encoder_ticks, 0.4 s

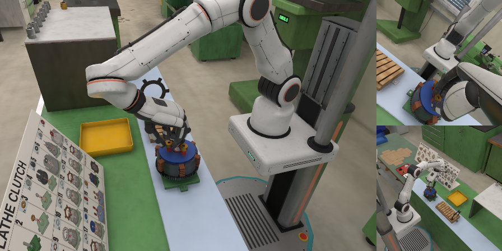R joints -12 30 85 -46 135 137, 497 87 975, -8 -4 -100, -99 -9 8, 13, tips 24 53 175, 34 86 177, 9 88 177, -14 58 82, -30 58 74. Torso joints 489. Base. Camera 642 705 1498, -26 -77 -59, -95 30 4
1907,2392,3016,1519,3581,3610,13,24,53,175,34,86,177,9,88,177,-14,58,82,-30,58,74,489,0,0,2048

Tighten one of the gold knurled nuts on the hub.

1897,2378,3012,1482,3615,3549,18,22,50,175,35,87,176,8,90,178,-14,58,85,-30,58,76,489,0,0,2049
